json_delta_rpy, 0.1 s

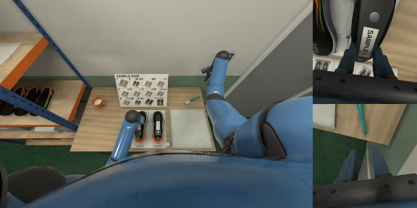R 598 -508 231, 0 0 -100, 97 25 0, 30. L 394 62 135, 21 -4 -98, 17 99 0, 36. Base. Head -10 60. Camera 97 -12 892, 49 -9 -87, -18 -98 0

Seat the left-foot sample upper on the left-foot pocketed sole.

{"left": {"position": {"x": -0.1, "y": 0.0, "z": -0.5}, "grip": 0.58}}
